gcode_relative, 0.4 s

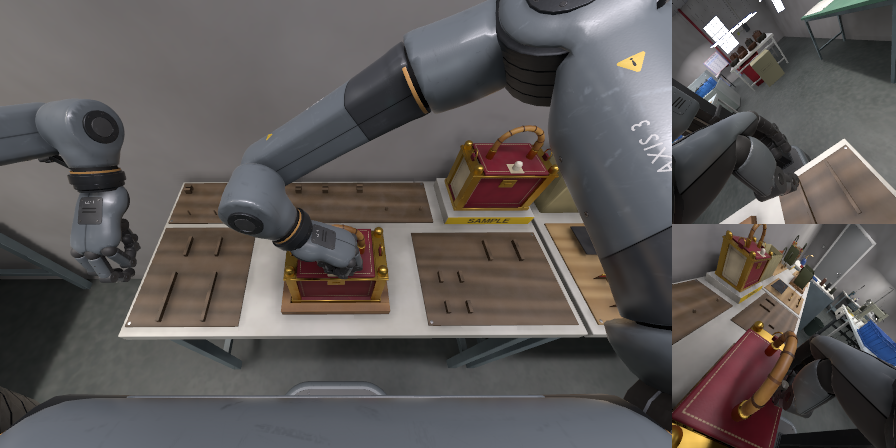R 358 3 934, -1 0 -100, -7 -100 0, 13, tips 17 33 123, 25 63 125, 6 62 124, -14 43 58. L 352 370 971, 0 0 -100, 100 1 0, 32, tips 17 -23 123, 26 -71 125, 6 -71 125, -13 -41 66. Base. Head 0 55. Camera 122 0 1404, 57 0 -82, 0 -100 0

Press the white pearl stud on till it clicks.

T1 G91 G1 X0.0 Y-6.4 Z32.1 A0.0 B0.0 C-0.3 S31.1
T1 M100 (thumb) -0.1 -8.6 0.0
T1 M100 (index) 1.2 7.3 0.0
T1 M100 (middle) 0.0 7.3 0.0
T1 M100 (ring) 0.1 -1.6 6.3
T2 G91 G1 X0.0 Y0.0 Z0.0 A0.0 B0.0 C0.0 S31.4
